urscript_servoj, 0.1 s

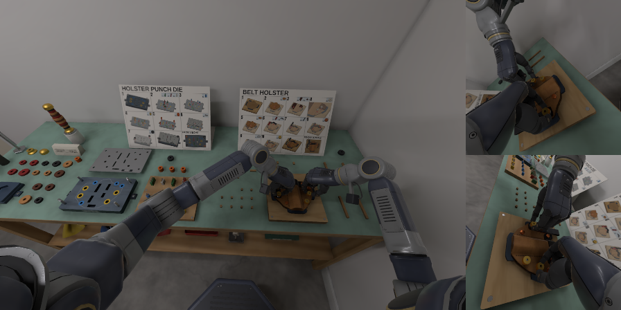R joints 68 40 -65 87 68 -84 -57, 465 -274 47, -1 0 -100, 51 86 0, 4, tips 14 33 123, 16 60 124, 6 44 69, -10 40 61, -21 39 56. L joints -6 50 -54 66 59 -69 -37, 454 -155 50, 1 1 -100, -2 100 1, 3, tips 16 -33 123, 16 -60 125, 6 -43 69, -10 -40 61, -21 -40 55. Torso joints 601. Base. Head 3 48. Camera 112 2 641, 67 4 -74, 5 -100 0
servoj([1.1932, 0.7061, -1.1292, 1.5250, 1.1948, -1.4706, -0.9902]) # right
rq_move(245) # right
set_thumb([0.014, 0.033, 0.123]) # right
set_index([0.016, 0.060, 0.124]) # right
set_middle([0.006, 0.044, 0.069]) # right
set_ring([-0.010, 0.040, 0.061]) # right
set_little([-0.021, 0.039, 0.056]) # right
servoj([-0.1044, 0.8661, -0.9344, 1.1574, 1.0339, -1.2005, -0.6492]) # left
rq_move(246) # left
set_thumb([0.016, -0.033, 0.123]) # left
set_index([0.016, -0.060, 0.125]) # left
set_middle([0.006, -0.043, 0.069]) # left
set_ring([-0.010, -0.040, 0.061]) # left
set_little([-0.021, -0.040, 0.055]) # left
set_torso([0.601])
set_base([0.000, 0.000, 0.0000])
set_head([0.0519, 0.8375])

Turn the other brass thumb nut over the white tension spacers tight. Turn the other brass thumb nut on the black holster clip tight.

servoj([1.3171, 0.5524, -1.1840, 1.7260, 0.8969, -1.3586, -0.5760]) # right
rq_move(255) # right
set_thumb([0.015, 0.038, 0.122]) # right
set_index([0.016, 0.056, 0.123]) # right
set_middle([0.006, 0.043, 0.068]) # right
set_ring([-0.010, 0.041, 0.060]) # right
set_little([-0.021, 0.039, 0.054]) # right
servoj([-0.2064, 1.0018, -0.8955, 0.8676, 1.3137, -1.3664, -1.1976]) # left
rq_move(255) # left
set_thumb([0.016, -0.037, 0.122]) # left
set_index([0.017, -0.055, 0.124]) # left
set_middle([0.006, -0.043, 0.068]) # left
set_ring([-0.010, -0.040, 0.060]) # left
set_little([-0.021, -0.039, 0.055]) # left
set_torso([0.600])
set_base([0.000, 0.000, 0.0001])
set_head([0.0541, 0.8379])
